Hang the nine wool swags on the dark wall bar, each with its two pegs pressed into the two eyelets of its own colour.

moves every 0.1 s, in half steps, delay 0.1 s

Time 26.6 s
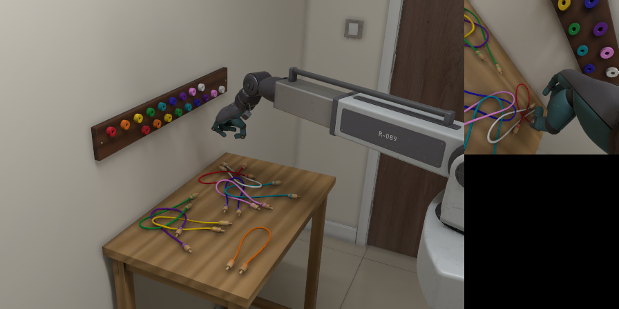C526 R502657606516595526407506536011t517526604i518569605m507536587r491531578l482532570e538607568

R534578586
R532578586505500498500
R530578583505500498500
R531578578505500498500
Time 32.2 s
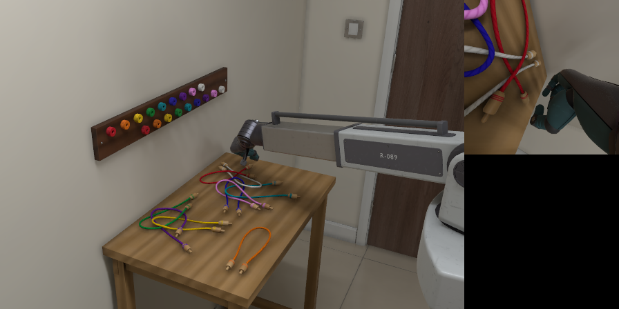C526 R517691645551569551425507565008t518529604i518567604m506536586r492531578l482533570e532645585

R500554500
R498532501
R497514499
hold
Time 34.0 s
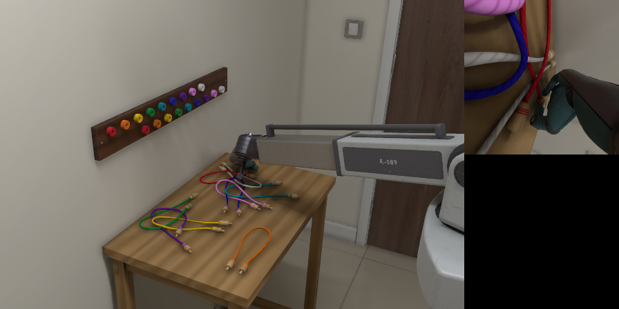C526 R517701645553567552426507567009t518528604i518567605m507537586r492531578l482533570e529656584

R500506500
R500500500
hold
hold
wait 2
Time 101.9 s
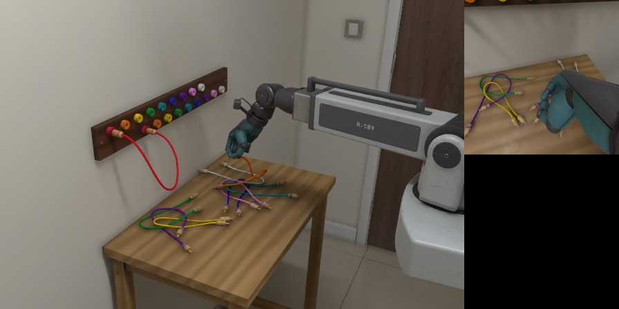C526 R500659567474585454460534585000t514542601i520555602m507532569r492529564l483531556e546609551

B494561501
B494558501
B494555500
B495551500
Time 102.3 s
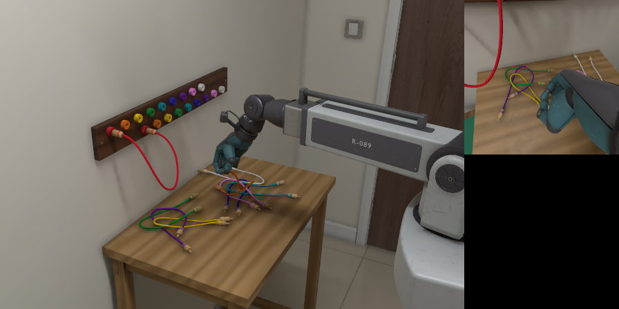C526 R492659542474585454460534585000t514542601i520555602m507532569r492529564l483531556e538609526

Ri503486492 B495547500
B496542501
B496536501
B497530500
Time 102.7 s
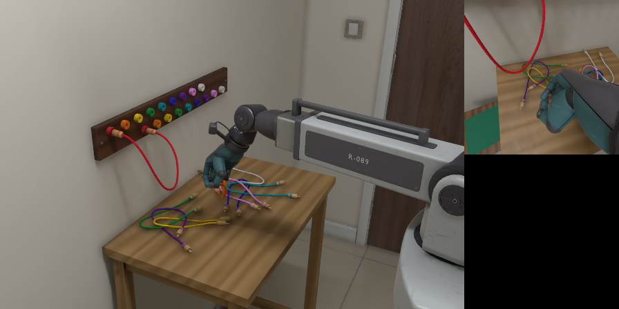C526 R485659520474585454460534585000t514542601i520555602m507532569r492529564l483531556e531609503

B497525500
B498520500
B499514500
B499507500
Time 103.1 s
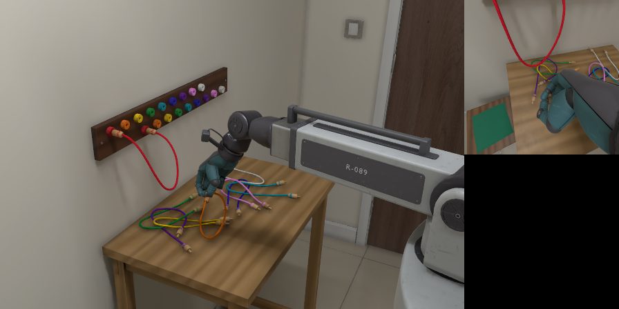C526 R482659512474585454460534585000t514542601i520555602m507532569r492529564l483531556e529609496

hold
hold
hold
hold
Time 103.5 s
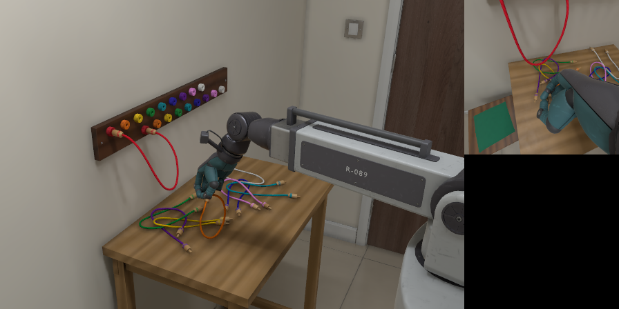C526 R482659510474585454460534585000t514542601i520555602m507532569r492529564l483531556e528609494

R511508510503498501500
R528518523503496503500
R545530537506492504500
R558540546509488505500t508522476i504484489
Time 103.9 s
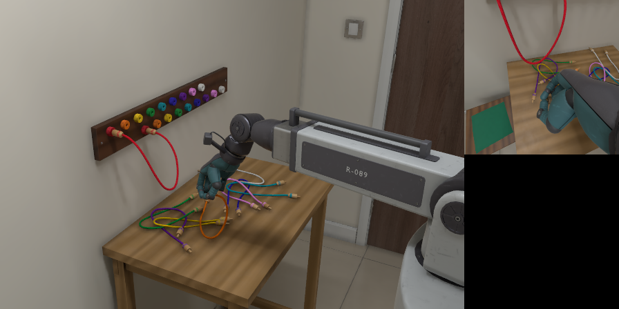C526 R484661512474585454458533585000t514542601i520555602m507532569r492529564l483531556e531610496

R568550555511484506500t508524473i504482486
R574558559514482507500t509525470i505479483
R575564561516480511500t509526470
R572566558516480511500i505480484
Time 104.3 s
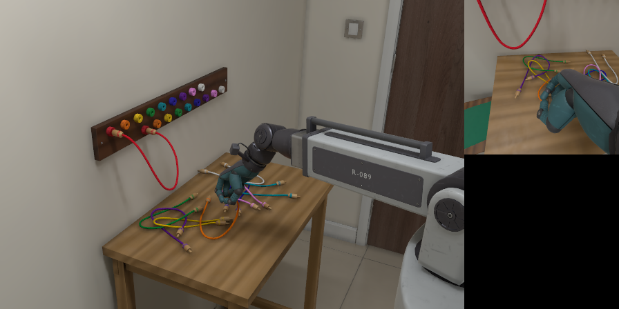C526 R498671523475587458448524582000t514542601i520554602m507532570r492529564l483531556e544620503

R565568552513482510500
R555568544512484508500t509525479i506478477
R541564534510488507500
R530560524507492506500
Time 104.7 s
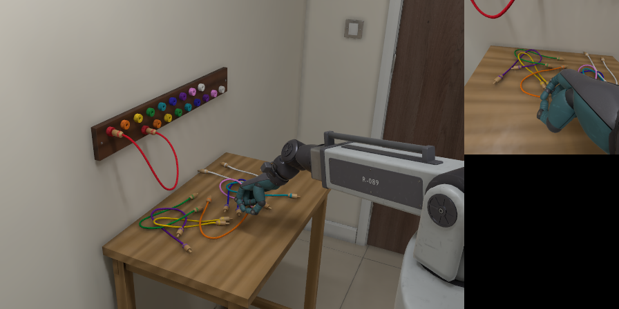C526 R512685534473589463436512576000t513542601i520554602m507532570r492529564l483531556e558633512

R517552514505494502500
R508540507
R502522504t509523477i506478475
R501508502500500500500t508520482i506479479r499500498
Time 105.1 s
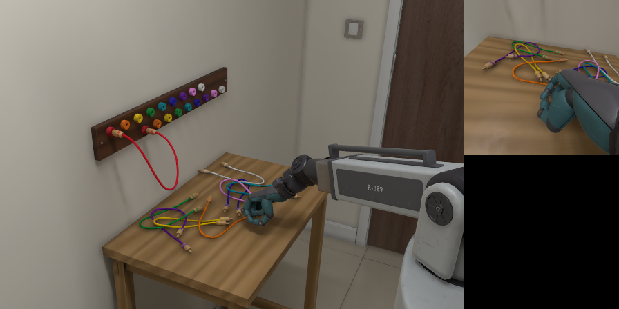C526 R517696538472590465432507573000t514546601i520552601m507532570r492529564l483531556e563643516

Rt508521483i505481482
Rt509523480i506479479
Rt509525477i506478476r500500499l500500501
R497500499t507517487i504485484m500500503r500500502l500500502
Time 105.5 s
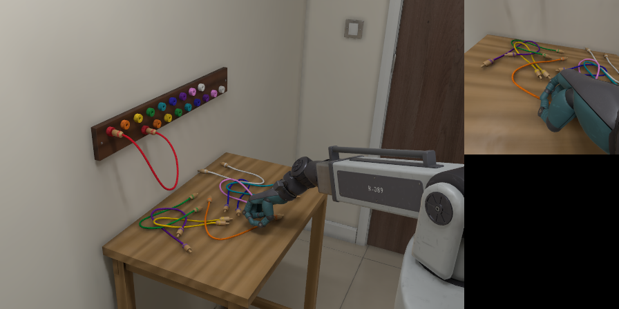C526 R517697538472590465432507573000t514546601i520552602m507532570r492529564l483531556e563644516

R496498500t504497500i500504498m500501506r500501506l500500505
Rt502477506i497523503m499503513r499502512l500501509
R498496501t501473507i496526504m499502509l500502512
R500490500t500477504m500502506r499501507
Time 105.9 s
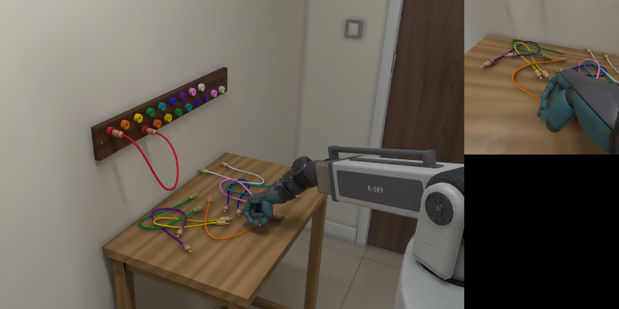C526 R517697538472590465432507573000t516534605i519565603m507534579r492530572l482531563e563643516

R500480500t501495499i500498501m500501503r500501503l500501502
R498458501t502504497i501494500m500502505r500500501l500501502
R498434501i501494500
R498414501i500498500
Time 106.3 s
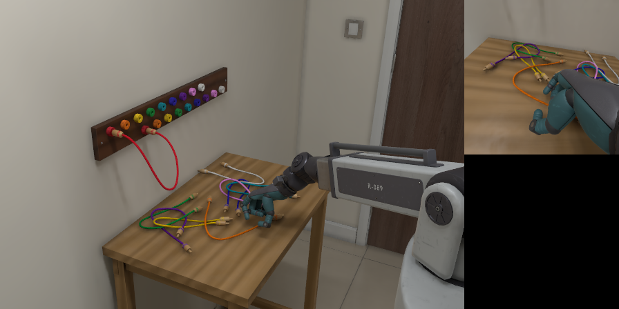C526 R517690538472590465432507573014t517524605i518571605m506535585r491531578l482532569e563636515

R498406501
R497434499l500500501
hold
R496498502
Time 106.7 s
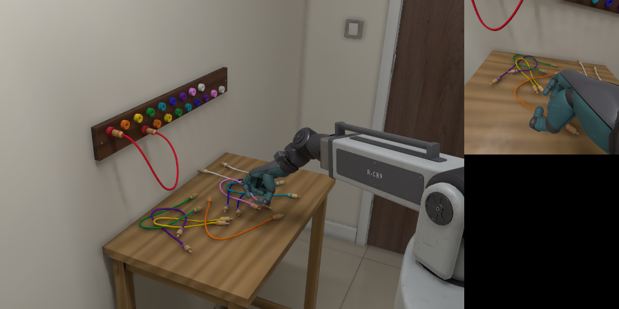C526 R517675538472590466432507573012t517526604i517570605m506536586r491531578l482533569e563625515

hold
hold
hold
B500498500
B499490500
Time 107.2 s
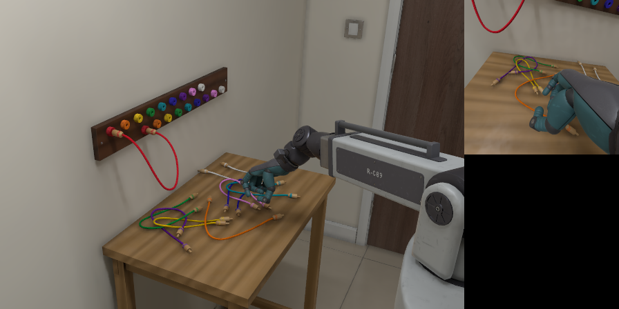C526 R517674538472590465432507573012t517526604i517570605m506536586r491531578l482532570e563625515

B499478500
B498466500
B497456500
B497448500
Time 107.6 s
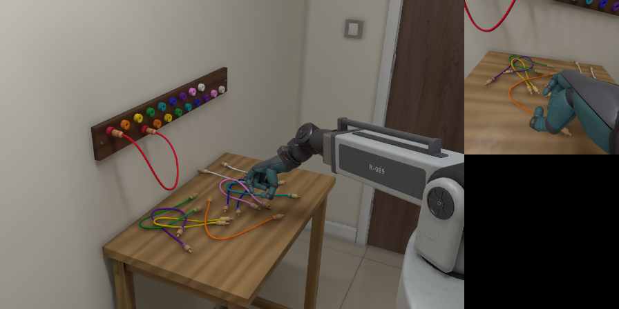C526 R520674545472590466432507573012t517526604i517570605m506536586r491531578l482532570e567625522

B497442500
B496439500
B496438500
B496440500
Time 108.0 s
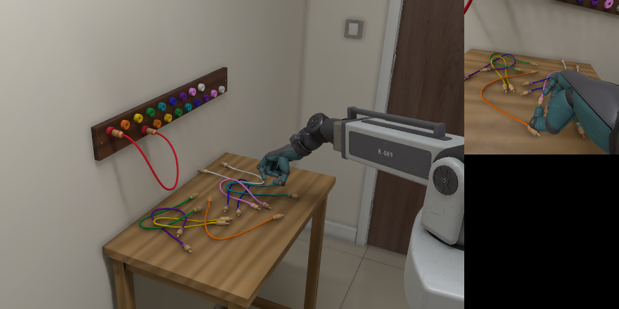C526 R531674566472590465432507573012t517526604i517570605m506536586r491531578l482532570e577625543

B497445500
B497452500
B498462500
B498473500
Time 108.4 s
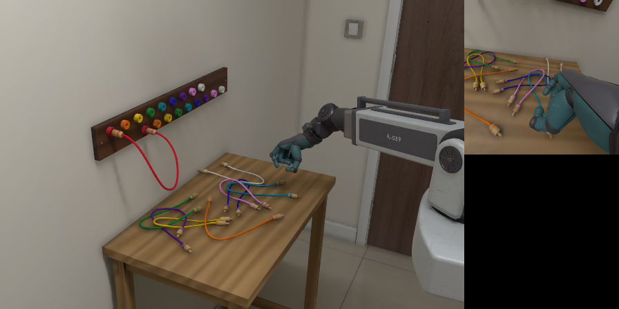C526 R542674587472589465432507573012t517526604i517570605m506536586r491531578l482532570e588625564

B499485500
hold
hold
hold
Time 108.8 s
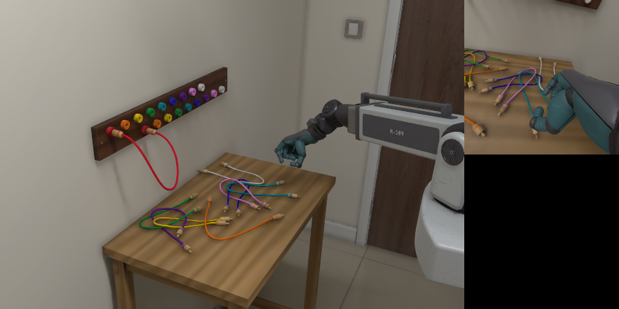C526 R545674594472589465432507573012t517526604i517570605m506536586r491531578l482532570e591625570

hold
hold
hold
hold
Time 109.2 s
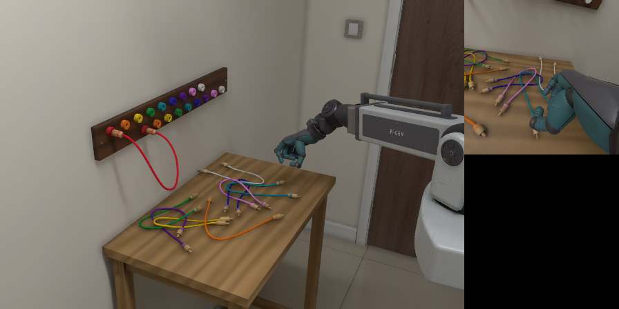C526 R545674594472590465432507573012t517526604i517570605m506536586r491531578l482532570e591625570

R476504495505494496500
R452508491509488491500
R432510489515480485500
R422512487522474481500
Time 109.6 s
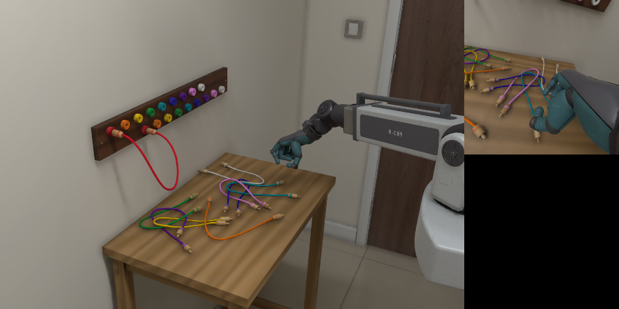C526 R541675593476591467429507570012t517526604i517570605m506536586r491531578l482532570e587625570

R416514483526468480500
R415516481530464478500
R416518483532464479500
R418518484534464483500
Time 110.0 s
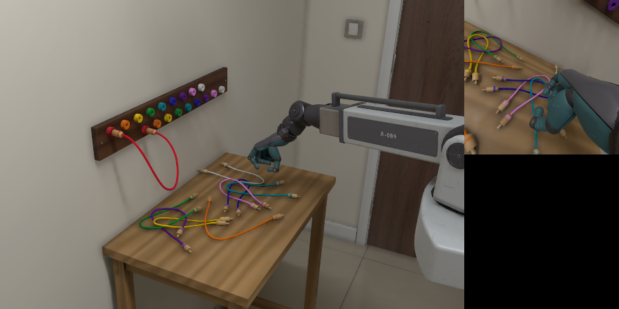C526 R525678590496598481416507554012t517526604i517570605m506536586r491531578l482532570e567625567

R420520483533464485500
R420522483534464487500
R420524483534464489500
R422526482535466491500
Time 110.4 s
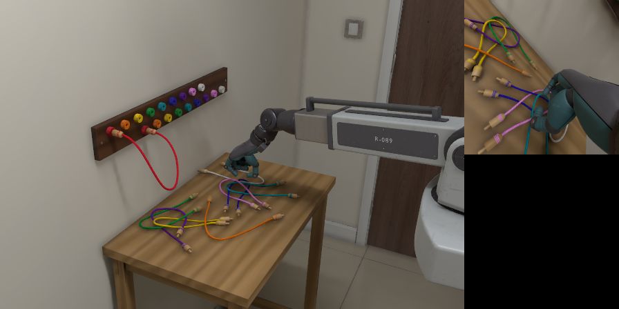C526 R508683587510599507406507532012t517526604i517570605m506536586r491531578l482532570e549627561

R427530484531470495500
R434534486525474498500
R449538490519482498500
R466538493513488499500
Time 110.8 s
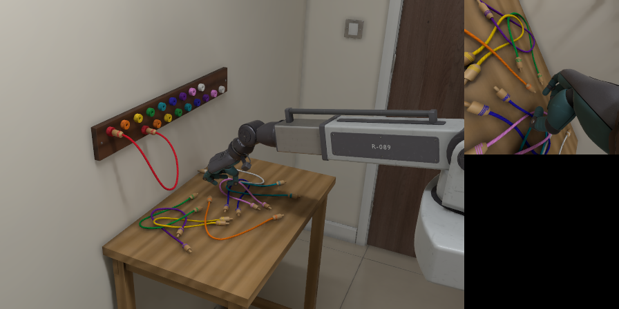C526 R493689584511594531401507512012t517526604i517570605m506536586r491531578l482532570e535633554

R483526497
R494508501501498502500
hold
hold
